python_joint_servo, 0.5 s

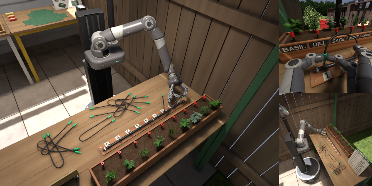R joints -71 66 -20 93 107 -63 88, 636 392 908, 94 -24 -26, -26 -97 -4, 4, tips 0 -16 159, 30 95 176, 0 11 161, -30 95 176. Torso joints 800. Base. Camera 1258 -405 1873, -59 39 -70, 52 85 4
arm.servo_j([-1.239, 1.147, -0.353, 1.628, 1.871, -1.106, 1.528])
arm.gripper.move(0.004)
arm.move_thumb(0.000, -0.016, 0.159)
arm.move_index(0.030, 0.095, 0.176)
arm.move_middle(0.000, 0.011, 0.161)
arm.move_ring(-0.030, 0.095, 0.176)
torso.move(0.800)
base.move(0.000, 0.000, 0.000)

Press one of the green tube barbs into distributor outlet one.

arm.servo_j([-1.279, 1.267, -0.398, 1.557, 1.910, -1.219, 1.582])
arm.gripper.move(0.000)
arm.move_thumb(0.000, 0.001, 0.147)
arm.move_middle(0.000, -0.016, 0.141)
